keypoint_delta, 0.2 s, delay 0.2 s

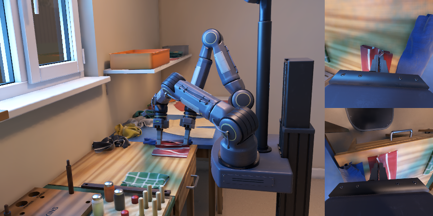R 100 542 1538, -20 94 -28, -24 -33 -92, 4. L -36 548 1563, -8 95 -32, 23 33 92, 4. Base. Camera 1353, -1 23 97, 100 4 0

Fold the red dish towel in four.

R500500498499500496501503504 L499500499502501504500498496 B500500500
